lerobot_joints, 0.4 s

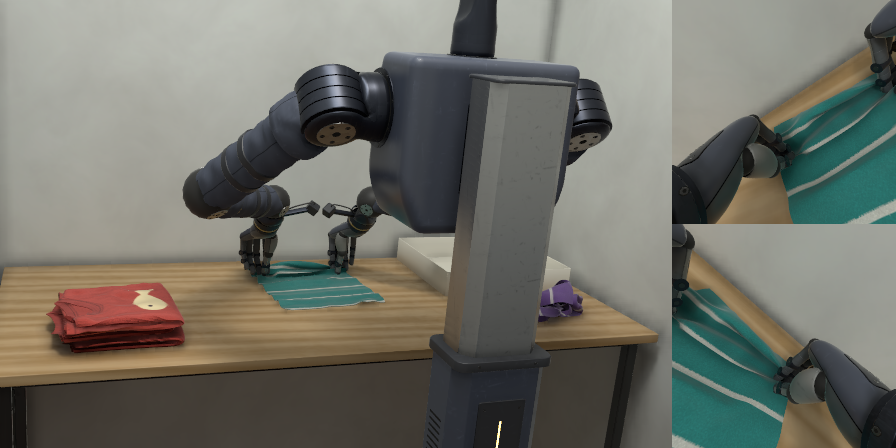R joints 50 7 -66 54 24 -48 46, 670 -21 17, 2 5 -100, 99 14 2, 0, tips 15 38 126, 22 52 126, 3 53 126, -13 47 122, -27 49 109. L joints 48 30 -69 74 25 -52 59, 644 169 25, 2 -4 -100, -100 -7 -2, 0, tips 14 -44 124, 23 -48 125, 4 -49 125, -13 -47 122, -28 -49 109. Torso joints 760. Base. Camera -1134 630 610, 91 -32 -24, -32 -95 7
{"right_j1.pos": 50.5, "right_j2.pos": 7.3, "right_j3.pos": -65.9, "right_j4.pos": 53.8, "right_j5.pos": 23.5, "right_j6.pos": -48.3, "right_j7.pos": 46.2, "right_grip.pos": 0, "right_thumb_x.pos": 15.1, "right_thumb_y.pos": 38.3, "right_thumb_z.pos": 125.8, "right_index_x.pos": 22.1, "right_index_y.pos": 52.1, "right_index_z.pos": 126.2, "right_middle_x.pos": 3.4, "right_middle_y.pos": 52.6, "right_middle_z.pos": 126.1, "right_ring_x.pos": -12.7, "right_ring_y.pos": 46.8, "right_ring_z.pos": 121.6, "right_little_x.pos": -27.2, "right_little_y.pos": 49.0, "right_little_z.pos": 109.2, "left_j1.pos": 48.5, "left_j2.pos": 29.5, "left_j3.pos": -69.2, "left_j4.pos": 73.8, "left_j5.pos": 25.0, "left_j6.pos": -52.4, "left_j7.pos": 59.3, "left_grip.pos": 0, "left_thumb_x.pos": 13.6, "left_thumb_y.pos": -44.2, "left_thumb_z.pos": 124.3, "left_index_x.pos": 22.6, "left_index_y.pos": -48.5, "left_index_z.pos": 125.0, "left_middle_x.pos": 4.1, "left_middle_y.pos": -49.3, "left_middle_z.pos": 125.3, "left_ring_x.pos": -12.7, "left_ring_y.pos": -47.1, "left_ring_z.pos": 121.6, "left_little_x.pos": -28.0, "left_little_y.pos": -49.1, "left_little_z.pos": 109.4, "t1.pos": 759.7, "forward.pos": 0.0, "left.pos": 0.0, "turn_left.pos": 0.0}

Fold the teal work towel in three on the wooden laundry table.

{"right_j1.pos": 50.4, "right_j2.pos": 7.2, "right_j3.pos": -65.9, "right_j4.pos": 53.3, "right_j5.pos": 23.6, "right_j6.pos": -48.0, "right_j7.pos": 46.1, "right_grip.pos": 0, "right_thumb_x.pos": 16.0, "right_thumb_y.pos": 56.7, "right_thumb_z.pos": 119.6, "right_index_x.pos": 20.4, "right_index_y.pos": 40.9, "right_index_z.pos": 122.1, "right_middle_x.pos": 4.0, "right_middle_y.pos": 47.1, "right_middle_z.pos": 123.5, "right_ring_x.pos": -12.7, "right_ring_y.pos": 46.7, "right_ring_z.pos": 121.6, "right_little_x.pos": -27.1, "right_little_y.pos": 49.7, "right_little_z.pos": 109.2, "left_j1.pos": 48.7, "left_j2.pos": 29.8, "left_j3.pos": -69.1, "left_j4.pos": 74.4, "left_j5.pos": 25.4, "left_j6.pos": -52.9, "left_j7.pos": 59.2, "left_grip.pos": 1, "left_thumb_x.pos": 16.5, "left_thumb_y.pos": -54.2, "left_thumb_z.pos": 121.3, "left_index_x.pos": 20.6, "left_index_y.pos": -42.5, "left_index_z.pos": 123.0, "left_middle_x.pos": 4.1, "left_middle_y.pos": -48.3, "left_middle_z.pos": 124.2, "left_ring_x.pos": -12.7, "left_ring_y.pos": -49.1, "left_ring_z.pos": 121.6, "left_little_x.pos": -28.0, "left_little_y.pos": -51.1, "left_little_z.pos": 109.4, "t1.pos": 759.6, "forward.pos": -0.1, "left.pos": 0.0, "turn_left.pos": 0.0}
